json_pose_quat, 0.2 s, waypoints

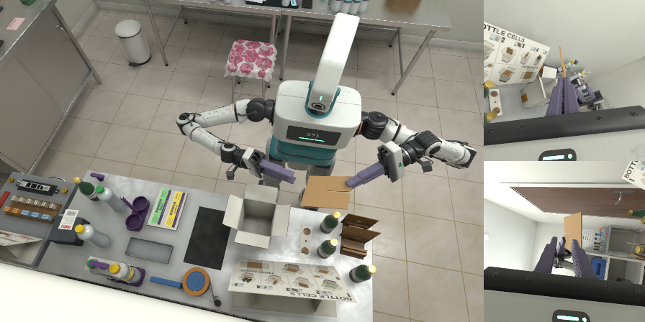R 387 -73 430, 34 91 24, 0 26 -97, 32. L 397 114 468, 54 -78 -31, -20 -48 86, 2. Base. Camera 828 -133 1315, -47 -11 -88, -19 98 -2
{"right": {"position": [0.387, -0.073, 0.430], "rotation": [0.781, -0.601, 0.139, -0.104], "gripper": 0.032}, "left": {"position": [0.397, 0.114, 0.468], "rotation": [0.508, 0.806, 0.063, 0.297], "gripper": 0.002}, "base": [0.000, 0.000, 0.000]}

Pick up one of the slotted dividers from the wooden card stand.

{"right": {"position": [0.386, -0.072, 0.431], "rotation": [0.780, -0.601, 0.138, -0.105]}, "left": {"position": [0.397, 0.109, 0.477], "rotation": [0.565, 0.755, 0.187, 0.276], "gripper": 0.000}, "base": [0.000, 0.000, -0.001]}
